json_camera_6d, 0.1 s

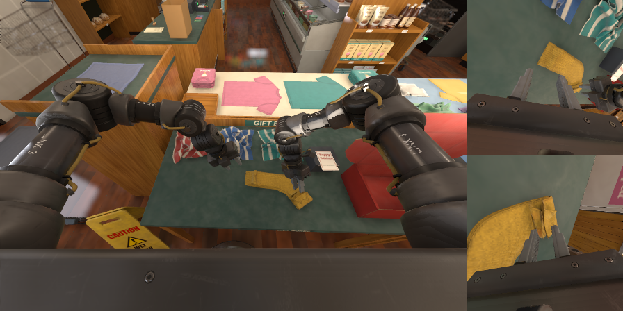R 284 142 682, 30 87 38, 43 23 -87, 24. L 0 39 651, 41 45 79, 89 -40 -23, 43. Base. Head 0 54. Camera 1502, 0 -58 -81
{"right": {"position": [0.284, 0.142, 0.682], "rotation": [0.851, -0.427, 0.306, 0.429, 0.228, -0.874], "gripper": 0.024}, "left": {"position": [0.000, 0.039, 0.651], "rotation": [-0.211, -0.796, 0.568, 0.886, -0.402, -0.233], "gripper": 0.043}, "base": [0.000, 0.000, 0.000], "head": [-0.001, 0.950]}

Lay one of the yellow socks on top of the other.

{"right": {"position": [0.288, 0.142, 0.673], "rotation": [0.853, -0.424, 0.305, 0.466, 0.354, -0.811], "gripper": 0.024}, "left": {"position": [0.000, 0.039, 0.651], "rotation": [-0.212, -0.796, 0.567, 0.886, -0.402, -0.233], "gripper": 0.043}, "base": [0.000, 0.000, 0.000], "head": [-0.002, 0.949]}
